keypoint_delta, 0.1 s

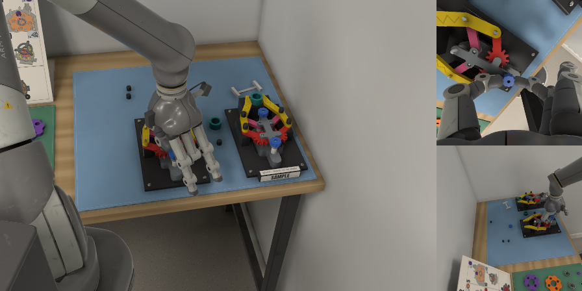R -54 795 751, 3 100 -4, 65 -5 -75, 19, tips 0 -23 157, 30 108 171, 0 19 159, -30 100 174. Base. Camera 1658, 4 71 70, 100 -5 0

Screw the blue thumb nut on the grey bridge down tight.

R502500501516499492475501504t500507497i500500500m500489495r500498501 B500500500
